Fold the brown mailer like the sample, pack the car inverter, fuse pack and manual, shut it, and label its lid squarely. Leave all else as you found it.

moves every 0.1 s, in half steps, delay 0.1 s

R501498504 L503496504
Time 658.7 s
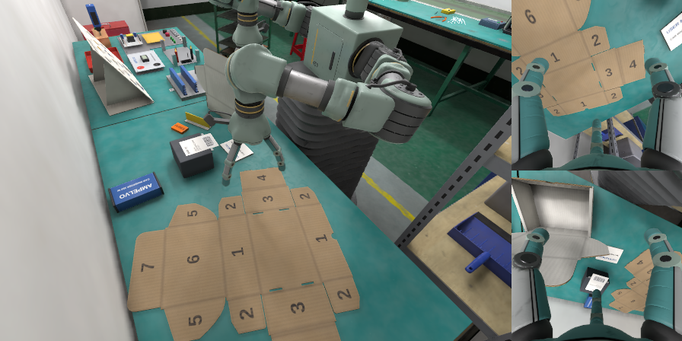C546 R500599464500600500535500406142t500418647i571541647m429541647e476555528 L502610364500600500465500594142t500582647i571459647m429459647e571563351

hold
hold
R502498502 L500498502
L500498502
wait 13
Rt500501500i499500500m501500500 Lt500499500i499500500m501500500
Rt500509500i492496500m508496500 Lt500491500i492505500m508505500
Rt500512500i490494500m510494500 Lt500488500i490506500m510506500
Rt500511500i491494500m509494500 Lt500489500i490506500m510506500
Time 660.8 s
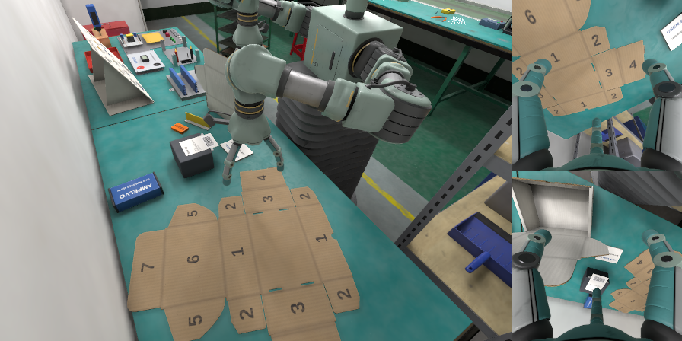C546 R500599464500600500535500406131t500427647i563537647m437537647e476555528 L502610363500600500465500594131t500574647i564463647m436463647e571563351

Rt500507499i491495499m509495499 Lt500492500i491505500m509505500
Rt500506500i491495500m509495500 Lt500494500i490506500m510506500
Rt500505500i491495500m509495500 Lt500495500i490505500m510505500
Rt500506500i490494500m510494500 Lt500495500i491505500m509505500
Rt500507500i490494500m510494500 Lt500493500i490506500m510506500
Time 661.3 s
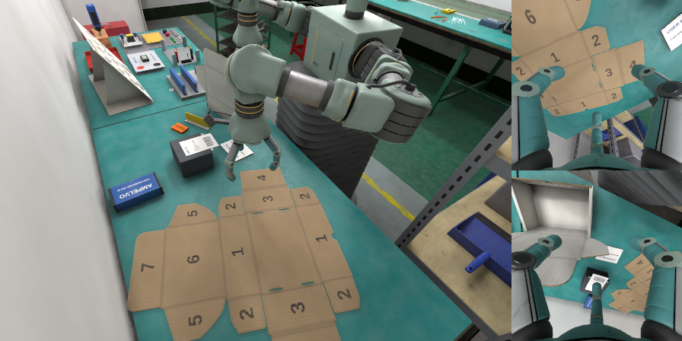C546 R500599464500600500535500406102t500437647i550529647m450529647e476555528 L502610363500600500465500594102t500563647i549471647m451471647e571563351

Rt500508500i490494500m510494500 Lt500492500i490506500m510506500
Rt500508500i490494497m510494497 Lt500491500i490506498m510506498
Rt500508500i490494493m510494493 Lt500492500i490506493m510506493
Rt500508500i490494489m510494489 Lt500492500i490506489m510506489
Rt500509499i489494489m511494489 Lt500492499i490506488m510506488
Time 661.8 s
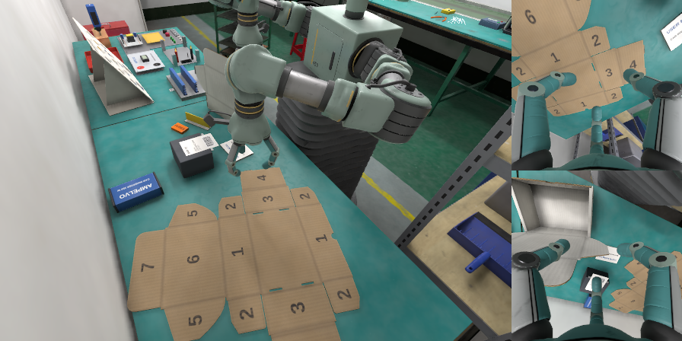C546 R500599464500600500535500406068t500450647i533519640m467519640e476555528 L502610363500600500465500594068t500550647i533481640m467481640e571563351

Rt500512494i490494493m510494493 Lt500489493i490506492m510506492
Rt500512490i491495497m509495497 Lt500488489i491505496m509505496
Rt500512488 Lt500487488i495503499m505503499
Rt500511491i496498499m504498499 Lt500489492i496502500m504502500
Rt500508496 Lt500492496
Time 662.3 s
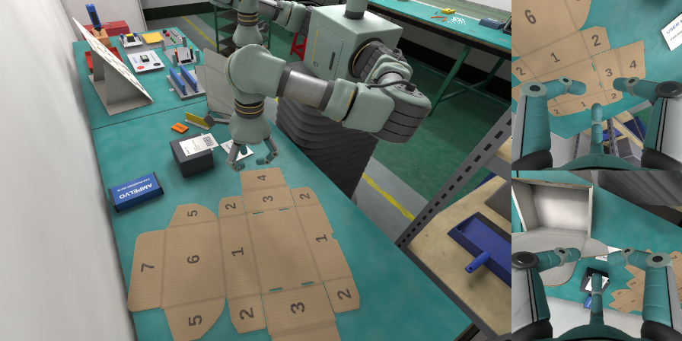C546 R500599464500600500535500406037t500469634i521512633m479512633e476555528 L502610363500600500465500594038t500531634i521488633m479488633e571563351

Rt500506499 Lt500494499
Rt500505500 Lt500495500
Rt500495501i496498498m504498498 Lt500505502i496502498m504502498
Rt500502500i500499500m500499500 Lt500498500i500501500m500501500
Ri501500501m499500501 Li501500500m499500500
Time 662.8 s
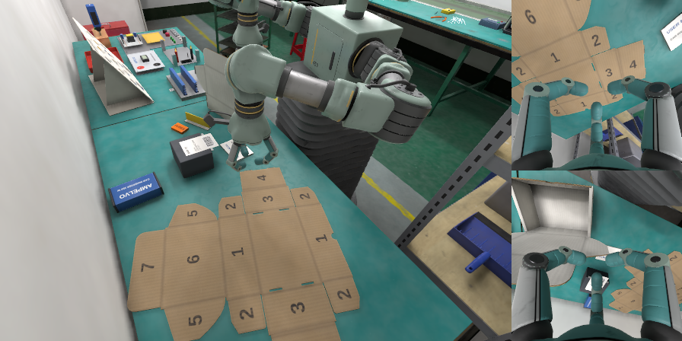C546 R500599464500600500535500406031t500473633i518511632m482511632e476555528 L502610363500600500465500594031t500527634i518489632m482489632e571563351

hold
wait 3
L503496504
R503496506 L503494506
hold
hold
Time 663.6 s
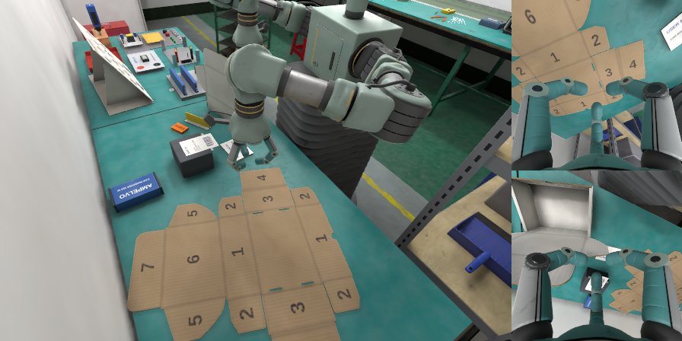C546 R500599464500600500535500406030t500477633i520511633m480511633e476555528 L502610364500600500465500594030t500523633i520489632m480489632e571563351

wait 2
R501496504 L501496504
R501490504e500494500 L501488504e494494501
R503478504e500482500 L501476504e494482501
R502462502e500466500 L502460502e494464501
R502446502e500452500 L502446502e494452503
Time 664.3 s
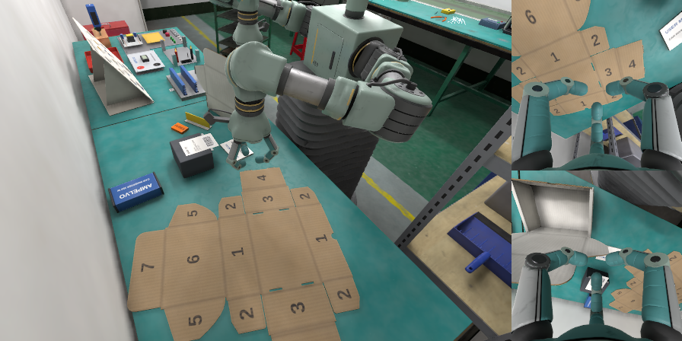C546 R500597464500600500535500406030t500477633i520511633m480511633e476553528 L502608364500600500465500594030t500523633i520489632m480489632e571560351

R502434502e502440500 L503432504e494442503
R503432504e502438500 L503432504e493440503
R501436504e500442500 L501434504e493440503
R501442504e500446500 L500442502e494444503
R500448502e498452500 L500446502e494448501
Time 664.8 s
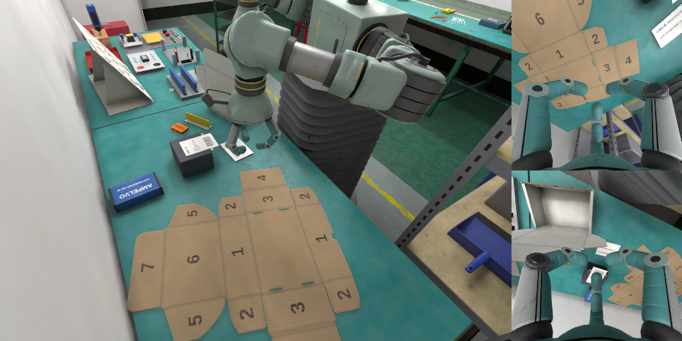C546 R500585464500600500535500406030t500477633i520511633m480511633e477540528 L502595364500600500465500594030t500523633i520489632m480489632e571548351

R500446502e500448500 L502444502e494448501
R502446502e500448500 L503444504e494448501
R503446504e500450500 L503444504e494448501
R503446504e498452500 L503446504e494450501
R501444504e498448500 L501444504e494448501
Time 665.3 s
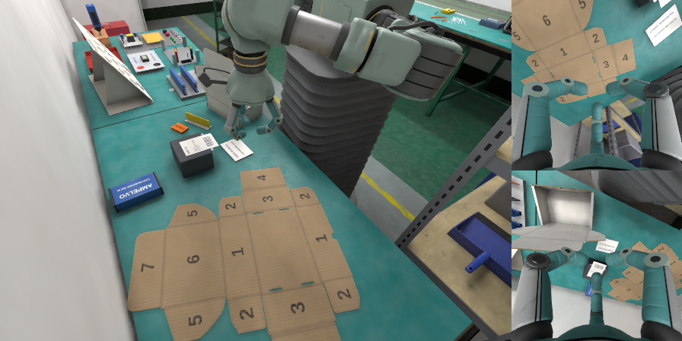C546 R500574464500600500535500406030t500477633i520511633m480511633e477530528 L502584364500600500465500594030t500523633i520489632m480489632e571537351

R501444504e498446500 L501444504e494446501
R501450504e498450500 L501450504e494448501
R503464504e496464499 L503462504e494462501
L502480502
hold
